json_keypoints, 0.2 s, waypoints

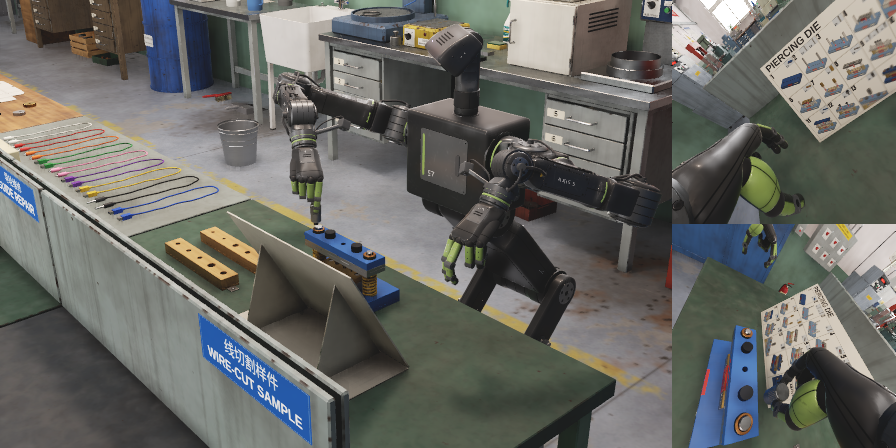R 467 -62 214, 0 1 -100, 53 85 0, 11, tips 15 29 124, 16 65 125, 7 45 63, -10 42 56, -22 41 51. L 439 396 209, 0 0 -100, -100 -1 0, 68, tips 15 -5 124, 24 -88 126, 6 -89 125, -10 -40 66, -21 -39 59. Base. Camera 1504 1344 939, -56 -72 -41, -78 63 -3
{"right": {"points": [466.8, -62.3, 334.3, 458.8, -74.7, 214.2, 474.9, -48.6, 214.4], "thumb": [15.0, 29.1, 123.9], "index": [15.6, 64.7, 124.9], "middle": [6.7, 44.9, 62.6], "ring": [-9.9, 42.0, 56.1], "little": [-21.6, 41.4, 51.0]}, "left": {"points": [439.2, 395.7, 329.4, 394.6, 395.3, 209.6, 482.9, 396.3, 209.2], "thumb": [15.4, -5.3, 124.1], "index": [23.6, -88.4, 125.5], "middle": [6.1, -88.8, 125.4], "ring": [-10.0, -40.0, 66.0], "little": [-21.2, -39.2, 59.5]}, "base": [0.0, 0.0, 0.000]}

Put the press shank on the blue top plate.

{"right": {"points": [448.1, -18.8, 333.3, 443.6, -27.3, 213.2, 452.1, -9.2, 213.3], "thumb": [16.0, 41.7, 120.3], "index": [17.4, 51.5, 120.7], "middle": [6.7, 44.9, 62.5], "ring": [-10.0, 42.3, 55.8], "little": [-20.9, 40.5, 51.7]}, "left": {"points": [439.3, 395.8, 329.3, 394.9, 395.5, 209.5, 482.8, 396.5, 209.2], "thumb": [15.4, -4.7, 124.0], "index": [23.5, -89.0, 125.4], "middle": [6.1, -88.6, 125.4], "ring": [-10.1, -40.1, 65.6], "little": [-21.3, -39.3, 59.5]}, "base": [0.0, 0.1, 0.000]}
